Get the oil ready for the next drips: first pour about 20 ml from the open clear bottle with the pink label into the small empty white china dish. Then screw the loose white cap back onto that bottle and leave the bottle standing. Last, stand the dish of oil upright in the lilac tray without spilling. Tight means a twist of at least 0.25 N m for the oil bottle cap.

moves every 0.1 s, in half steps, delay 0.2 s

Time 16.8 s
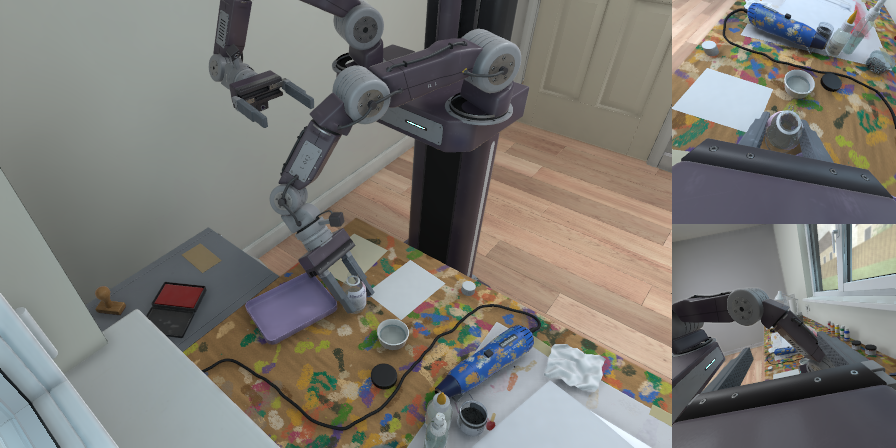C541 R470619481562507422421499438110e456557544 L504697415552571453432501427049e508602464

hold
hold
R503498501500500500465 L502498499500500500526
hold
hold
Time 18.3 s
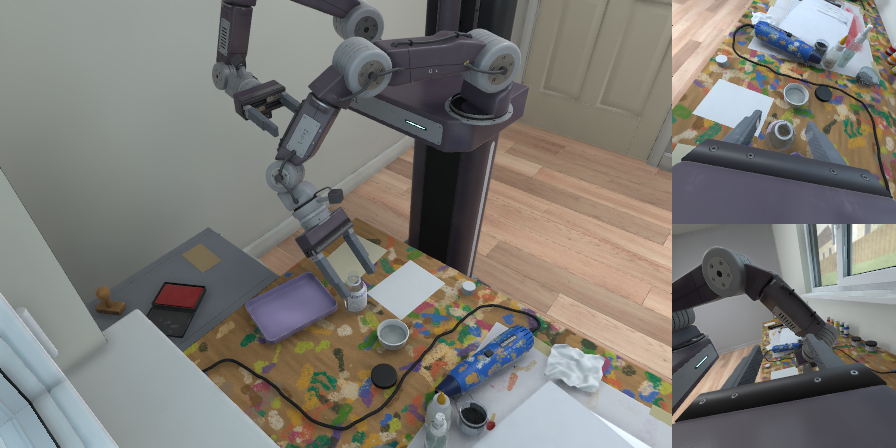C541 R473626475561511421421500439075e456560538 L505680418551574457440495420075e510583464

R530558442510504506500 L583480516496414539500
R528558443510504506500 L577492517495410536500
R526560443510504506500 L569498516493410532500
R526560443511504508500 L564502514491410528500
R528560443511504508500 L559502512490410525500
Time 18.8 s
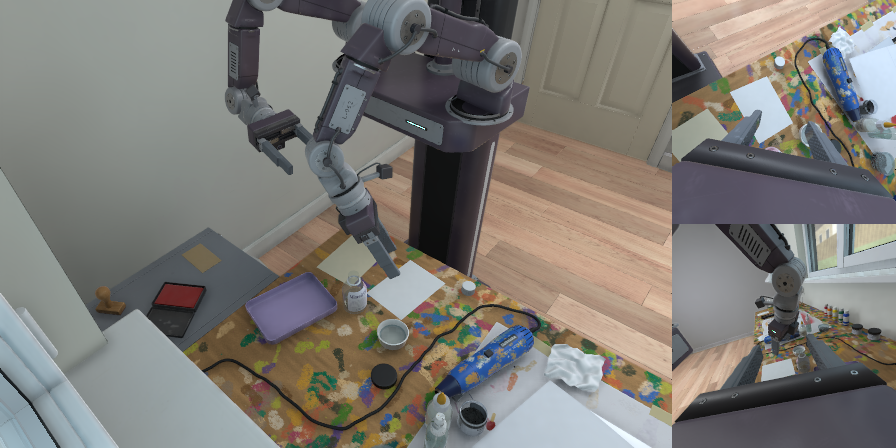C541 R480642460558520421420501440075e458568525 L524675422543590490515483403075e526564454

R527560445508504507500 L556504511489410523500
R527560445508506507500 L555506509488408521500
R525560446510506506500 L554508508486408518500
R525562446510504506500 L554508506487410515500
R524564447508504507500 L552510507486410513500
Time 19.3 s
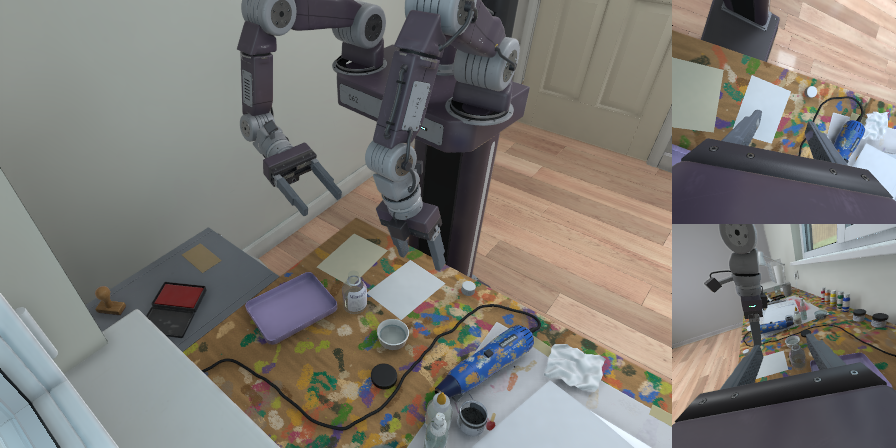C541 R487658445555530422418501443075e464577512 L539676424523597508585484449075e542555446

R523564450508504507500 L554514506487410510500
R522564452510504506500 L555518505487410510500
R519564456510506506500 L560522505486408509500
R516560459508506507500 L562528504487410506500
R513552467505504506500 L559536503486416504500
